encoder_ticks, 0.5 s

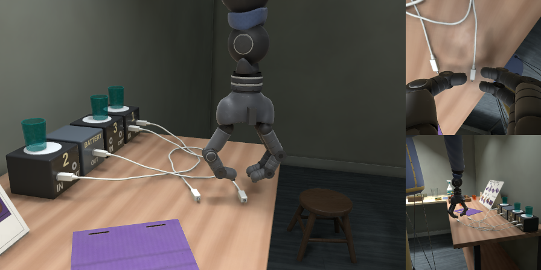R joints 97 0 -120 119 -57 -6 -31, 463 145 42, -5 3 -100, -56 -83 0, 24, tips 0 -24 158, 15 22 160, -15 22 160. Torso joints 758. Camera 11 694 365, 68 -66 -31, -69 -72 2
3155,2046,682,3400,1396,1980,1691,24,0,-24,158,15,22,160,-15,22,160,758

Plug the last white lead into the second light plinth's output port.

3118,2041,659,3374,1408,1953,1674,12,0,-18,159,15,16,160,-15,16,160,758
